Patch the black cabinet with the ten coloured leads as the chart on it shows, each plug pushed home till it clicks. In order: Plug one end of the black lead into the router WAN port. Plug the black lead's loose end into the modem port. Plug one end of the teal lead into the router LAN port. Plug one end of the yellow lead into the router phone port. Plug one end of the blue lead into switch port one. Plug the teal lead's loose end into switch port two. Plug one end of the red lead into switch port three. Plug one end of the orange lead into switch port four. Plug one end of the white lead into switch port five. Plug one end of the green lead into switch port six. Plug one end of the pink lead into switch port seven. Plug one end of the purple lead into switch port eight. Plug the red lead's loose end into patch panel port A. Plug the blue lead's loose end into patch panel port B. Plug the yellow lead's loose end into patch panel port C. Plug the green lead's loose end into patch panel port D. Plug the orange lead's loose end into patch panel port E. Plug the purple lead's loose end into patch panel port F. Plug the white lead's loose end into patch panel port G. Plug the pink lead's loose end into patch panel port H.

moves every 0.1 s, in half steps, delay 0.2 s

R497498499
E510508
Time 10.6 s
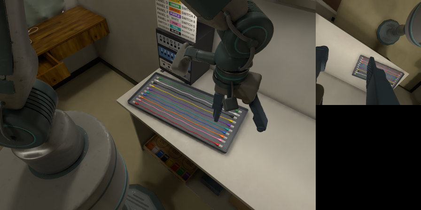C551 R535617325500600500411500546090e460492319

E536528
E569554
E595575
E604581
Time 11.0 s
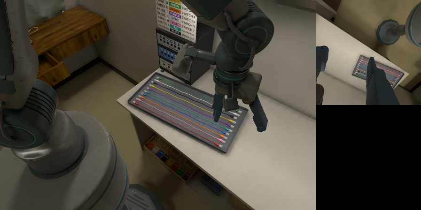C551 R535617326500600500411500546090e460492319

E590570
E559546
hold
hold
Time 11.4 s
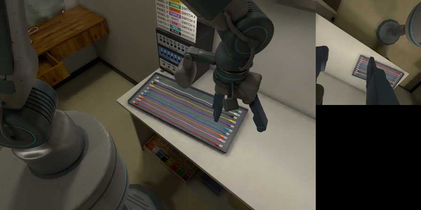C551 R535617326500600500411500546090e460492319

hold
hold
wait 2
B500500499
B498501490
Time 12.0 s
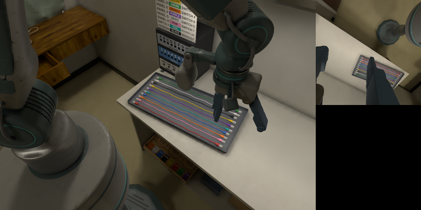C551 R535617326500600500411500546090e460492319

B496503474
B493505457
R494496497 B491507444
B490508436
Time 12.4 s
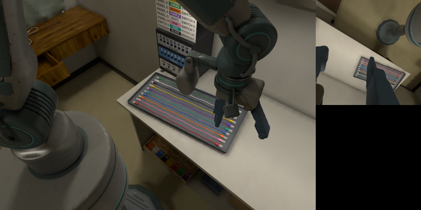C551 R535617319500600500414500551090e460492317

B490507436
B491506442
B493505455
B495504471
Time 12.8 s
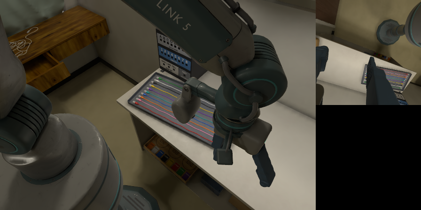C551 R529617295500600500424500565090e456492307

hold
hold
hold
hold
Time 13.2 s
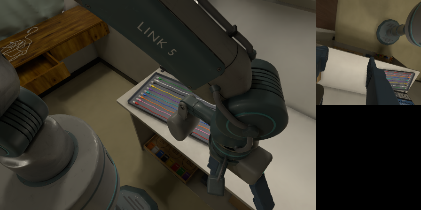C551 R526617286500600500429500571090e453492302

hold
R500496520493508501460
R505496542486518503460
R508496555482522502460
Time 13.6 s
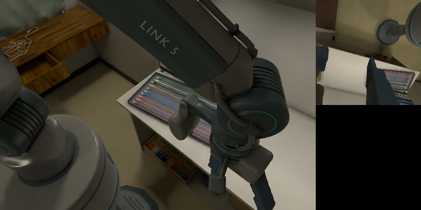C551 R527617287499600500430500571090e453492302

R509496553482522500460
R506496549483522496460
R506496549482522494467
R507496551482520490500
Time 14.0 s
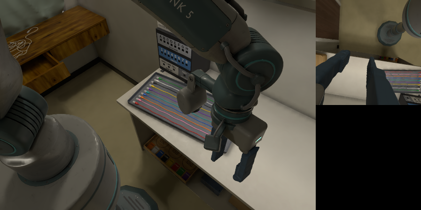C551 R529616298498599487442509581043e455492308

R511496551483520490500
R510496552485522487500
R510496550485522486500
R510494551484520482500
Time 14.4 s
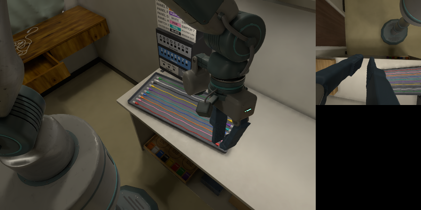C551 R532616309501596474456524586015e456493315

R510494551485520479500
R509496552487520476500
R509496551489520476500
R511494551490520475500
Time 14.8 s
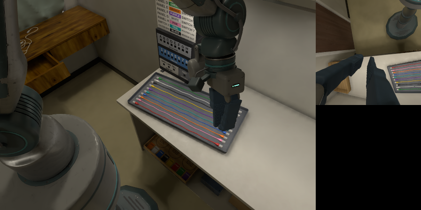C551 R534615320509592462474539588015e458494323

R513494552492518472500
R512496553496518469500
R510494552497518469500
R511494552498518467500
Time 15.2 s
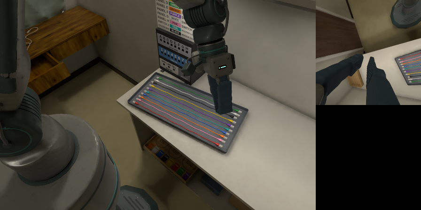C551 R538615331520586453495549587015e458496330

R513494554499516466500
R512494553502516464500
R510494552505514464500
R512494552506514464500
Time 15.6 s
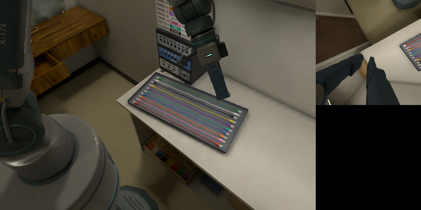C551 R541614343534579448518549586015e458498338

R511494552507514464500
R511494549510512465500
R511496549513510467500
R511494549515510466500
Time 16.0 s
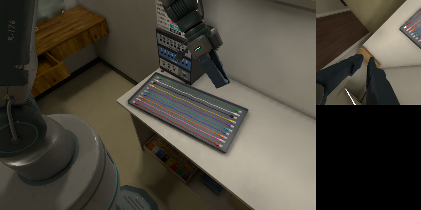C551 R544614354548570447538537584015e458501345

R511494549518510464500
R512494547518510466500
R511494547519508468500
R511494545520506470500
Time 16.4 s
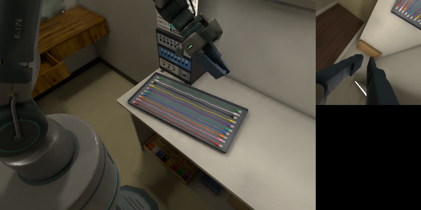C551 R547613365560563451552516584015e458503351

R509496543521506471500
R503496527514504481500
R500496510
hold
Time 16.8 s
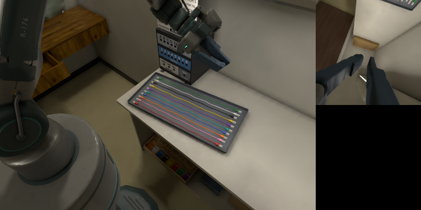C551 R549613374570555455557493582015e458506356

hold
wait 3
R497498497
R496496496
R496496496
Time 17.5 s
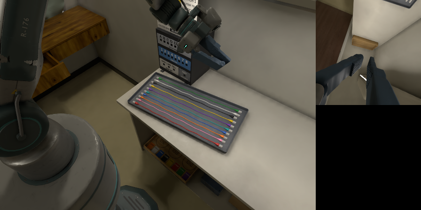C551 R549612375571555456557492582015e458506357

hold
hold
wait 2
R497504497500500497500e503510503
R497512497e503518503
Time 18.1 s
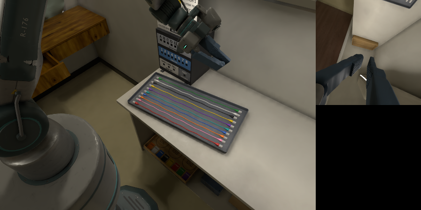C551 R549612374571555456557492582015e457506356

R497520500500500500500e503526503
R499524501e503532503
R499532499e503540503
R497540497e503544503
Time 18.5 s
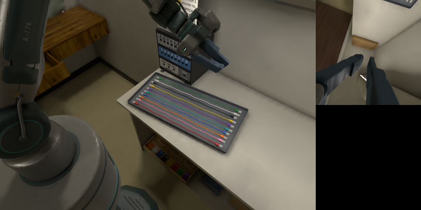C551 R549615374571554456557491582015e457508357

R497546497e505548506
R499548499e507550507
R499546499e505548506
R499540499e503546503
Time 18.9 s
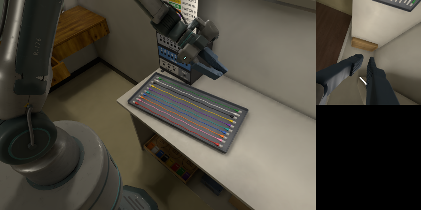C551 R549624374571555456557491582015e458517357

R499540499e503546503
R499540499e503546503
R499540499e503546503
R499538499e501544501
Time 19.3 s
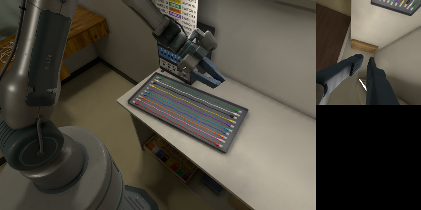C551 R549634374571555456557491582015e458526357

R497538497e501544501
R496538498e501544501
R497540500e503546503
R499540499e503546503
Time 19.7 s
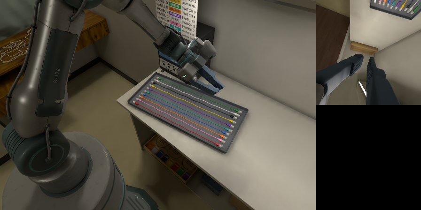C551 R549643374571555456557491582015e458535357

R499542499e503546503
R499540499e503546503
R499538499e501544501
R499540499e503546503
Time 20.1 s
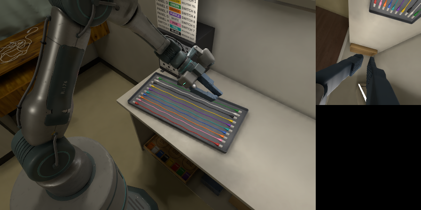C551 R549652374571555456557491582015e458545357

R497540497e503546503
R499540499e501544501
R499540499e503546503
R499540499e503546503
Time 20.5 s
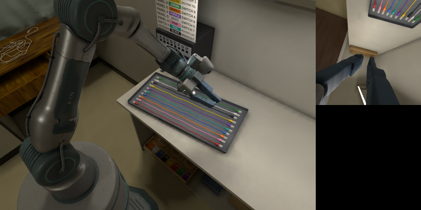C551 R549661374571555456557492582015e458554357

R499540499e503546503
R497540500e503546503
R497538500e501544501
R499538499e501544501
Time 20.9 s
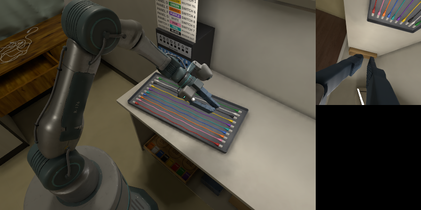C551 R549670374571555456557491582015e458563357

R499538499e501544501
R499542499e503546503
R499542499e503546503
R499542499e503546503
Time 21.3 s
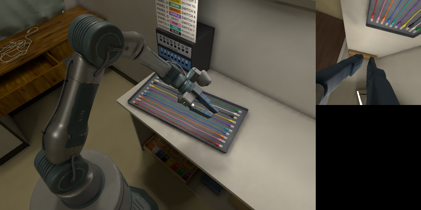C551 R549679374571555456557491582015e458572357

R499538499e501544501
R499540499e501544501
R499540499e501544501
R499540499e501544501
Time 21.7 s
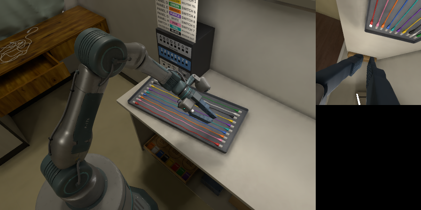C551 R549688374571555456557491582015e458581357

R499534499e500542500
R499526499e497538497
R499520499e499530499
R499512499e501520501
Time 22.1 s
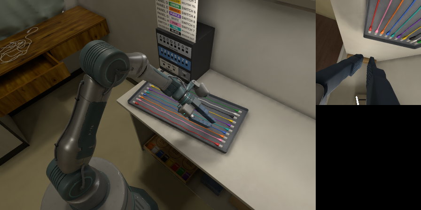C551 R549697374571555456557491582015e458590357

R499506499
hold
hold
hold
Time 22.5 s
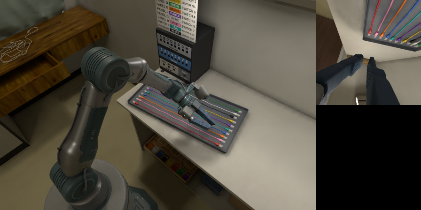C551 R549700374571555456557491582015e457594356

B502500500
B511497500
B523494500
B528493500
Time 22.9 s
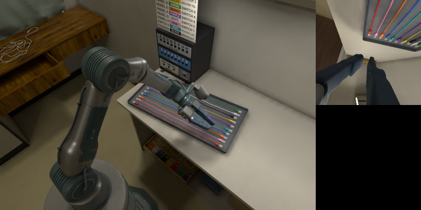C551 R549700375571555456557491582015e458594357

R500500500 B522495500
hold
hold
hold
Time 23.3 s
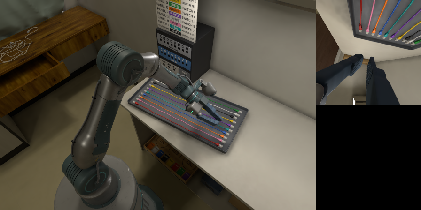C551 R558701380571555456557492582015e466594362

hold
hold
hold
hold
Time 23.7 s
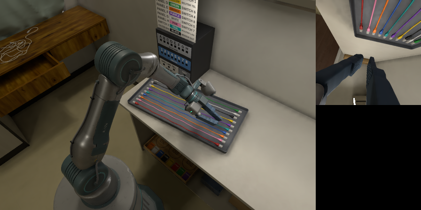C551 R557700380571555456557491582015e466594362

R522514518
R547532536499500501500
R561542545497502503500
R559540544
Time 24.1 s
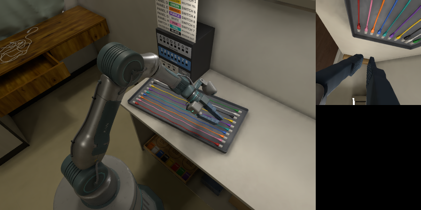C551 R561702382571555456557492582015e467595363

R557538543
R556538544
R557538546
R557538546
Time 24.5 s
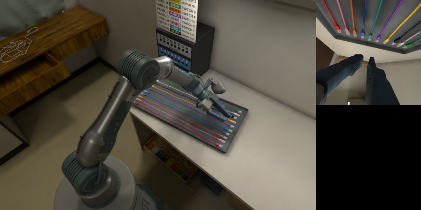C551 R573712392570555454559494581015e477608372

R556538544502500496500
R552534540503500495500
R533520527
R512504510
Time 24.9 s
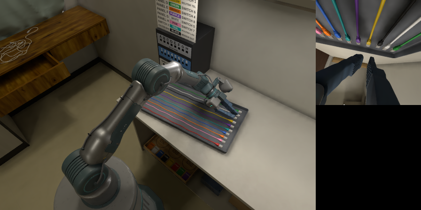C551 R586721401570554454559493580015e485623378

R501496501
hold
hold
hold
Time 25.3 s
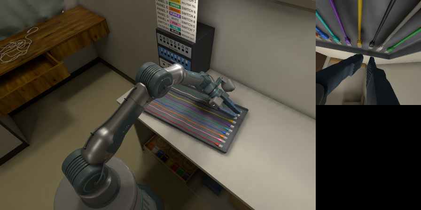C551 R589723404571554454559491581015e488629380

R490502493490498507515
R482508487480498514500
R478514484478500517500
R479514485477500516500
R485514491486500511500
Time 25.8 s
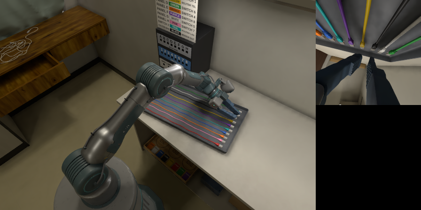C551 R587724402569554451558500581027e488630381

R491516496494500505500
R497512499
R499510498
R494506492
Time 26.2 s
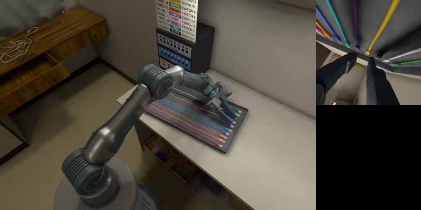C551 R584728400564554445557514581030e488634382

R489502485
R488496483
R489496485
R492490491
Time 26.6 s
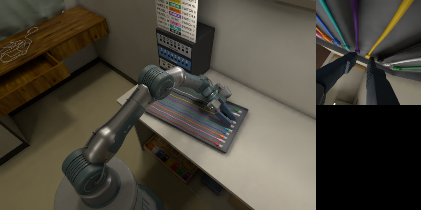C551 R584730399564554445557514581030e489634382

R497484497
R500480500
R499480503
R502484519
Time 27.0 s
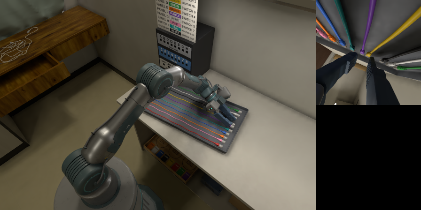C551 R582728397564554445557514581030e488631381

R505492537
R508500547
R507504545
R505506531
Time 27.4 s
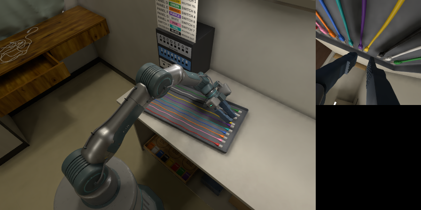C551 R583725401564554445557514581030e487632382

R501510517
R501512506
R500512500
R500506491
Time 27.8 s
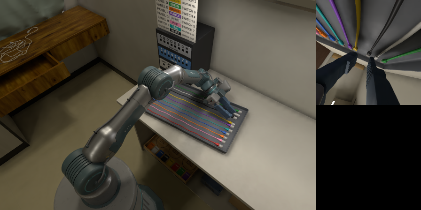C551 R584727408564554445558514581030e488639386

R501500482
R507496482
R515496485
R512492493
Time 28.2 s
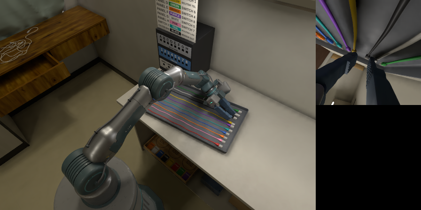C551 R585729407564554445557514581030e488640386

R505484496
R497478499
R497478499501500497485
R499482498509502492500
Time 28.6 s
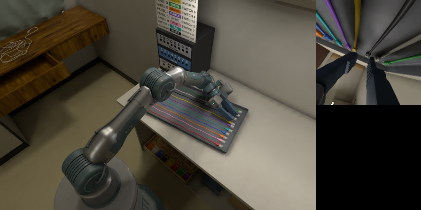C551 R587728406564554445557514581030e489639384

R502486495519502485500
R501486493525502483500
R500486493524502485500
R499490496516502491500
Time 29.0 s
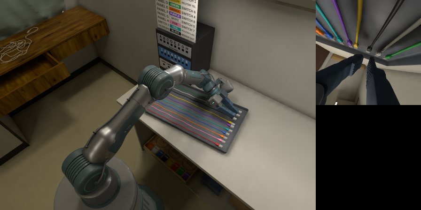C551 R587725405567554448559505581015e488634383

hold
hold
hold
hold
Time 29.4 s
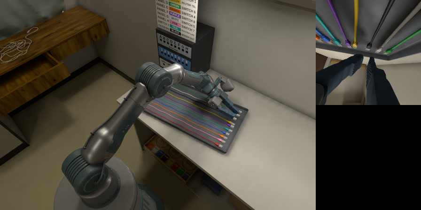C551 R588723404570555454559491580015e487629381

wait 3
R500510497503504497500
R499524496506506494500
R498526496
R498518496
R498514499
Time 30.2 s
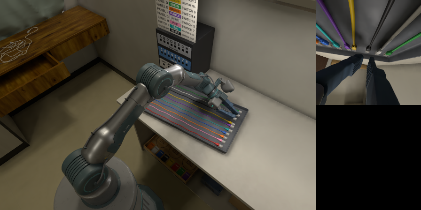C551 R588726404570554453561489578015e488632381

R498512499501500498500
R498506499507500495500
R497500497511500491500
R497498497508500493500
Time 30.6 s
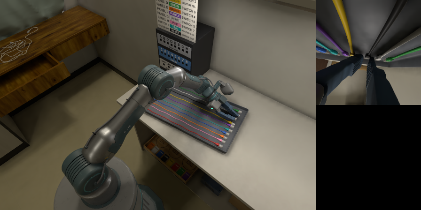C551 R588730404570554453561487578015e489634382

R497498498
hold
R498500499500500500494
hold
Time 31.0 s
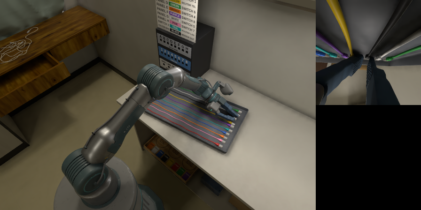C551 R587730404572553456561481577015e488632382

hold
hold
R498498499
R498490499502500501497
